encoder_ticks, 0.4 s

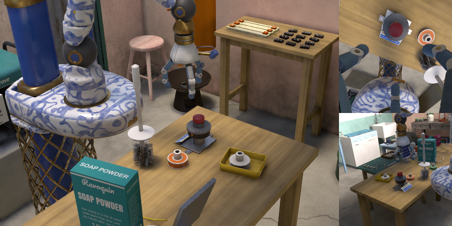R joints -26 7 -8 121 2 52 118, 395 110 1042, 0 0 -100, -19 -98 0, 99, tips 0 -57 146, 50 29 146, -50 29 146. Torso joints 573. Base. Camera 1116 -973 1715, -51 70 -51, 82 57 -5
1757,2124,1956,3429,2065,2640,3385,99,0,-57,146,50,29,146,-50,29,146,573,0,0,2048

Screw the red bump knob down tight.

done
